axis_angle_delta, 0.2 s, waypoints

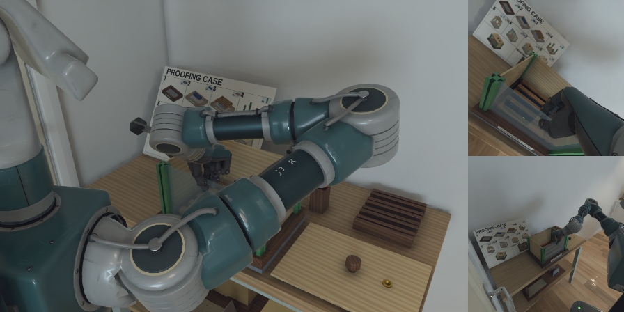R 447 -115 172, 8 -3 -100, 94 -34 8, 0, tips 15 39 124, 24 54 126, 6 53 125, -10 43 56, -22 41 51. Base. Camera -279 -318 662, 86 17 -49, 19 -98 -1

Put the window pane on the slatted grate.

position: 0.0 0.0 -0.1; rotation: 0.02 0.72 -0.70 0.9; gripper: 0.7; thumb: 0.0 -0.3 0.0; index: 0.0 0.3 0.0; middle: 0.0 0.4 0.0; ring: 0.1 -0.1 0.1; little: 0.1 -0.1 0.1
base: 0.0 0.0 0.0
